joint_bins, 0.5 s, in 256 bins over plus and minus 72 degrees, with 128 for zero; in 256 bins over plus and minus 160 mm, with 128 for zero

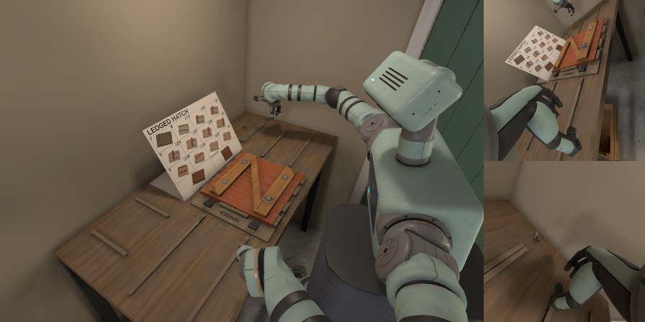R joints 59 82 -47 70 95 -119 146, 504 -620 95, 0 -1 -100, -26 -96 1, 17, tips 14 18 90, 14 60 92, 5 37 63. L joints 31 107 -23 137 109 -44 10, 391 259 121, 0 -1 -100, -64 77 -1, 27, tips 13 -12 91, 13 -67 91, 6 -37 62. Torso joints 165. Base. Camera 310 584 713, 23 -76 -60, -95 -30 1

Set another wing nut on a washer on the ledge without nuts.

128 130 128 133 130 126 132 54 128 128 128 128 128 128 128 128 128 125 134 128 128 131 136 121 85 128 128 128 128 128 128 128 128 128 128 167 48 128
